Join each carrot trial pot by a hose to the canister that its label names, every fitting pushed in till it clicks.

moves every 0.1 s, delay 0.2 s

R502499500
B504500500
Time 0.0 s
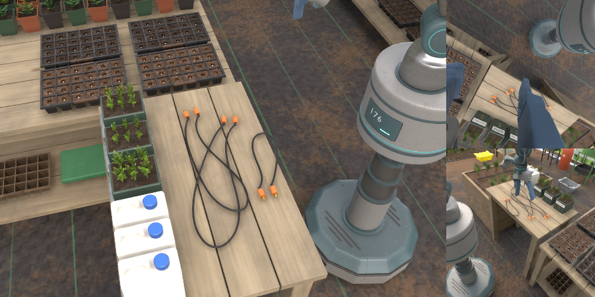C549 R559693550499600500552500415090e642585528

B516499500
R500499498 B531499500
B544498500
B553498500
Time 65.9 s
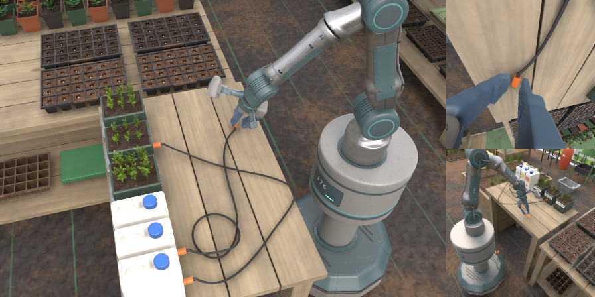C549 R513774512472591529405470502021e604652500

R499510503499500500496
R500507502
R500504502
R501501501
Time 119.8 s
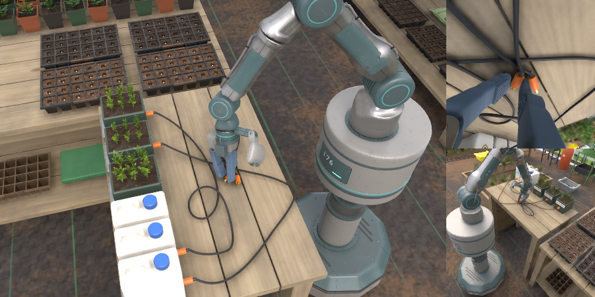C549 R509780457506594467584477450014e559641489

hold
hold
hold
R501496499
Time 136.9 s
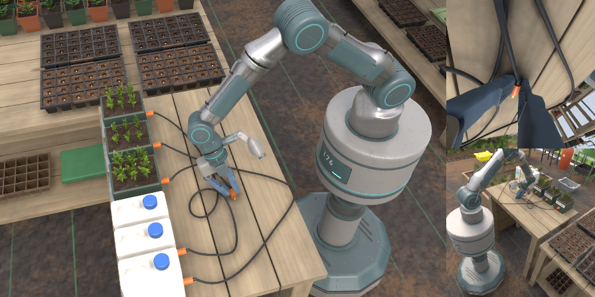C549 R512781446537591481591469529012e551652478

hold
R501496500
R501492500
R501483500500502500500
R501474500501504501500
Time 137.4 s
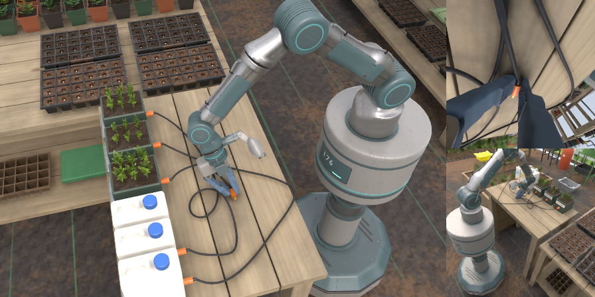C549 R513780446537591481590469529011e551652478

R500467499503512506500
R497464496504520511500
R494471491503523515500
R490482485503523517500
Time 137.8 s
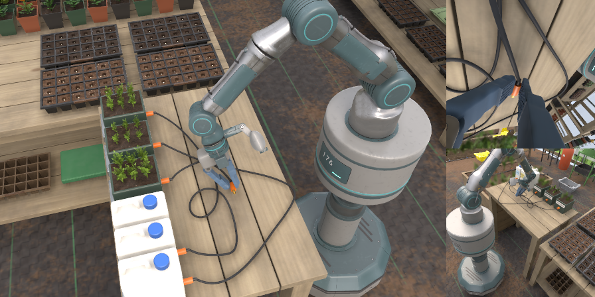C549 R512771446532593480594472520011e558645480

R487491480501524517500
R486495479499524517500
R487498479497526513500
R487499477495527509500
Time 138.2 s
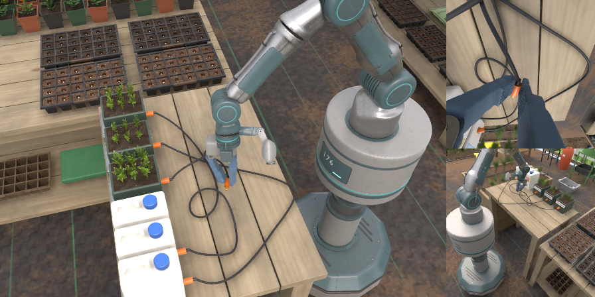C549 R507762439497597477598498480011e574632480

R487501476494527502500
R488502476492527495500
R489503476491526490500
R489504476491525487500
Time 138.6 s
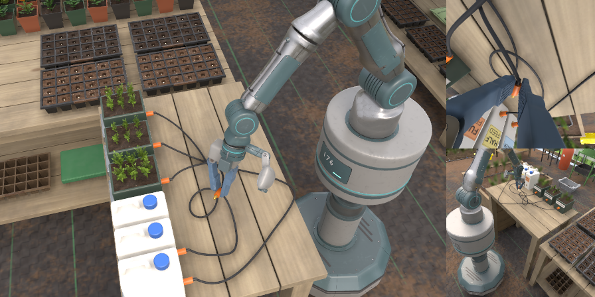C549 R501762429479595476582503442011e573634475

R486506476490525488500
R483509477490525490500
R479515482491524493500
R476518487493521497500
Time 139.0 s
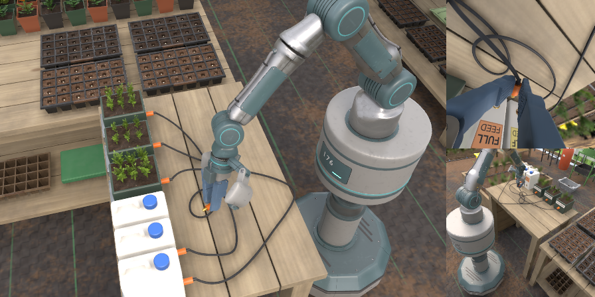C549 R495765418486594469552481417011e566641470

R477513492496513499500
R481505495
R486501497499501501500
R491500498
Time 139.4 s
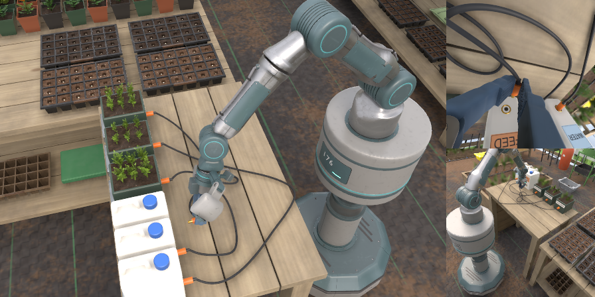C549 R485772412483592466528471409011e559649467

R495498499
R497498500
R499499500
hold
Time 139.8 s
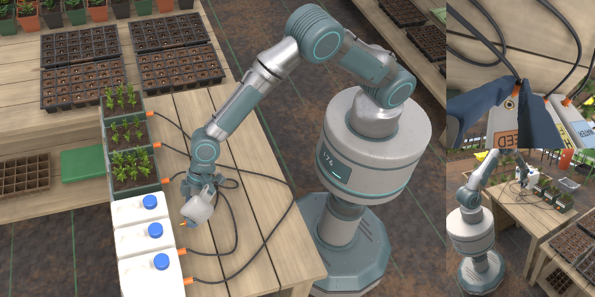C549 R481772411482592465528470409011e557651467

hold
hold
hold
R497498500
R493499499500500501500
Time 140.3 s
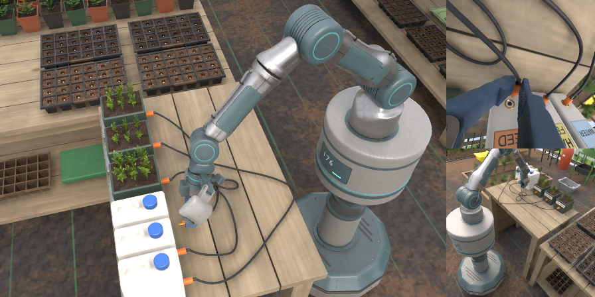C549 R480772411482592465528471409011e557651467

R491499498
R491499498500501501500
R493498499
R494498499
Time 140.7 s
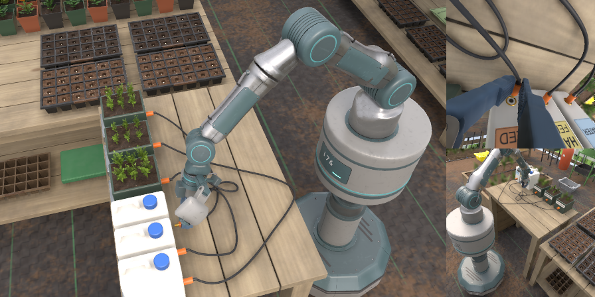C549 R477772411482592465528471409011e555653467

R494499499
R494499498
R494498498
R492499498
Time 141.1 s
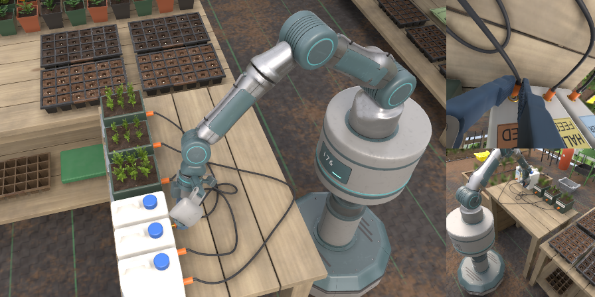C549 R474772410482592465528471408011e554655466

R490499498
R491499498499500502500
R489499498
R486499497499500503500
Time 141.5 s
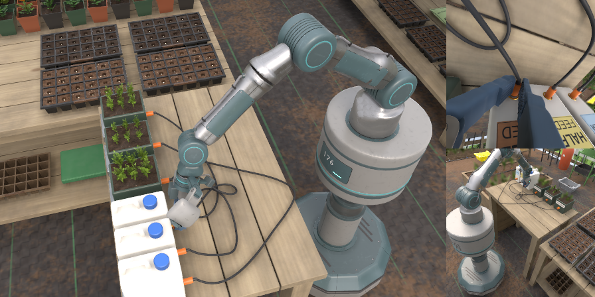C549 R473772409482592465528471409011e553656466

R484498496
R486498497499501503500
R486498497
hold
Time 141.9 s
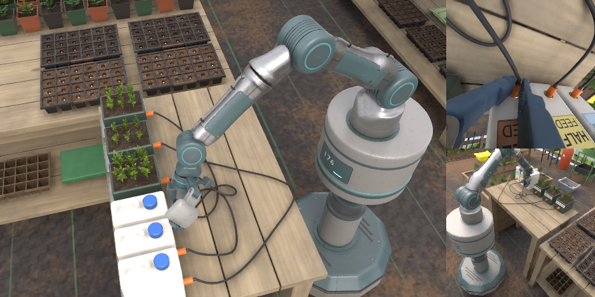C549 R472772409482592465528471409011e552658466

R490498498499500503500
R495499500
R499499501500501502500
R502499502500501501500
R502499502
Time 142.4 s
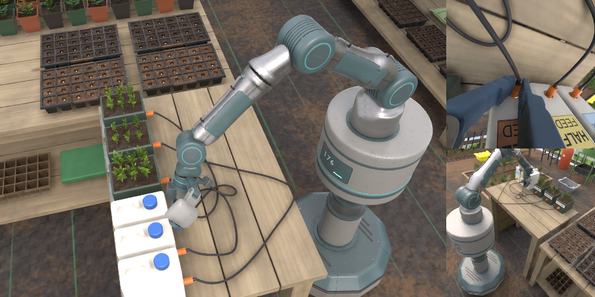C549 R472772409482592465528471409011e552657466

R502499502
hold
hold
R501499501
R501499501500500500513
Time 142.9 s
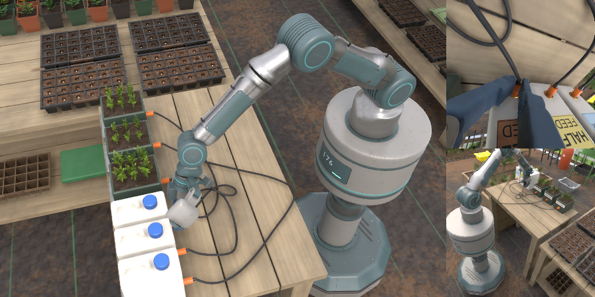C549 R472772409481592465528471409011e553656466

hold
hold
hold
R501498501
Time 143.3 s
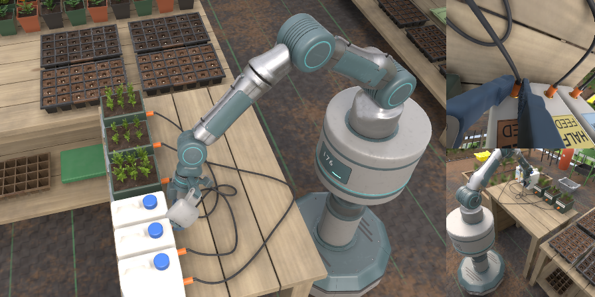C549 R472772409481592465528471409025e553656466

R502495502
R503490504
R507480508
R511472511
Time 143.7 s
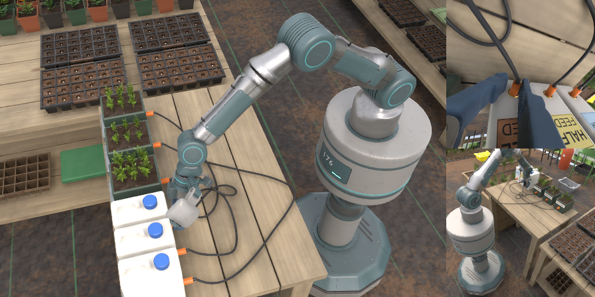C549 R472771409481592465528471409025e553655466

R520465511502501502500
R528464511504501504500
R535465509505501506500
R539468508505502507500
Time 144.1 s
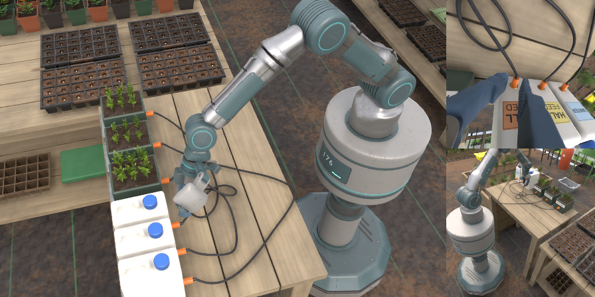C549 R480757414477592467528474408025e564642471

R540470507505502507500
R537472507505502506500
R528478505504501504500
R519485503502501502500
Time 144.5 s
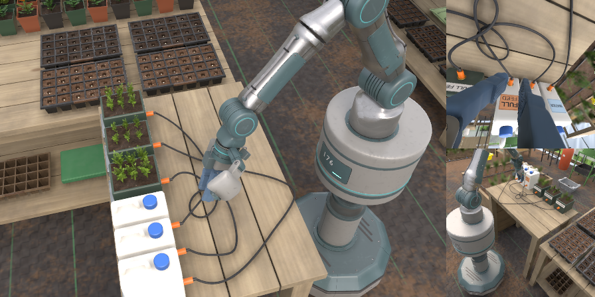C549 R495745417468591473528482406025e579631474

R511492502
R506495502501500500500
hold
hold
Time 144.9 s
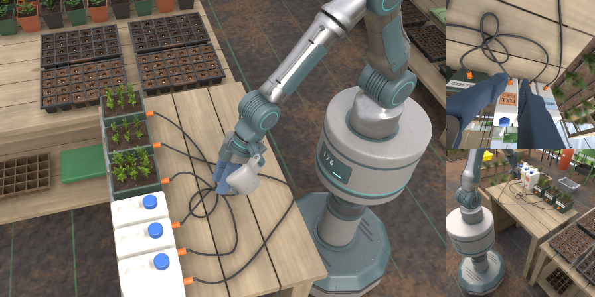C549 R502740418465591476527486405025e589625477

R501499501
hold
hold
hold
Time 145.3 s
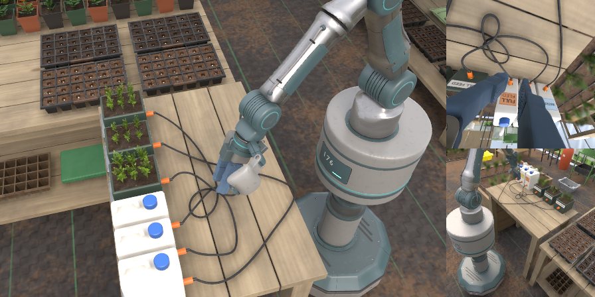C549 R502740418465591477527486405025e589625477

hold
hold
hold
hold
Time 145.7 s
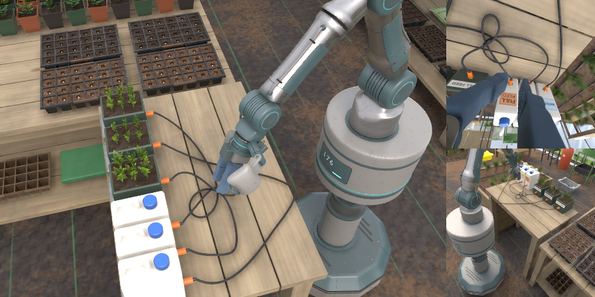C549 R502740418465591477527486405025e589625477

done
